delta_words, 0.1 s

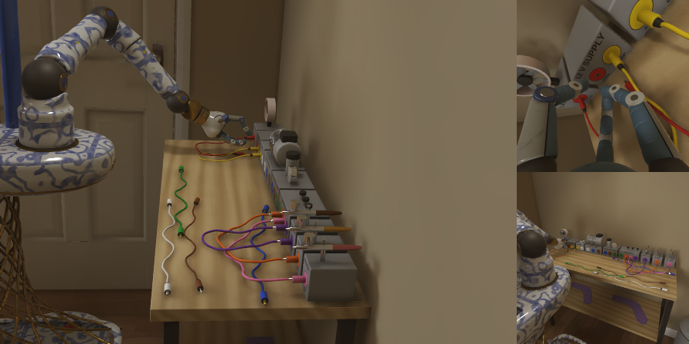R -15 615 1928, 82 53 21, -51 85 -12, 16, tips 0 -32 147, 6 0 145, -2 10 144. Base. Camera 660, 2 35 94, 100 -6 0

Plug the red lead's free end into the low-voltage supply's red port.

R right 3 tipright 1 close 3t500500499i499502500m501497499 B500500500
